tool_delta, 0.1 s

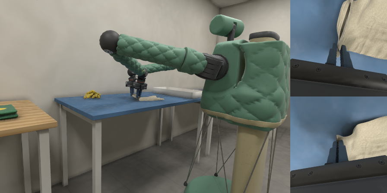R -111 199 1484, 3 99 -10, 86 3 52, 3. L -50 198 1380, -14 97 18, 85 2 52, 11. Base. Camera 1040, 1 14 99, 100 -4 0

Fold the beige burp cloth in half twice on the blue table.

R498511483503500501503 L504509482503499501495 B500500500
